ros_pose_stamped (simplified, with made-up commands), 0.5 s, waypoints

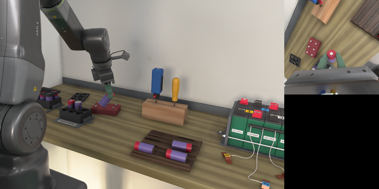R 504 23 156, 34 2 -94, -68 -68 -26, 29. Base. Camera -277 -483 477, 85 40 -33, 43 -90 4
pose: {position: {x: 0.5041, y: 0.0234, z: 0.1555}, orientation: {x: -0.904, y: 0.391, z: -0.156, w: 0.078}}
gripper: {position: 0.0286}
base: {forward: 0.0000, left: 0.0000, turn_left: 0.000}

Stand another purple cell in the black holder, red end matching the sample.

pose: {position: {x: 0.4881, y: 0.1621, z: 0.1613}, orientation: {x: -0.909, y: 0.203, z: -0.362, w: -0.040}}
gripper: {position: 0.0000}
base: {forward: 0.0000, left: -0.0001, turn_left: 0.000}
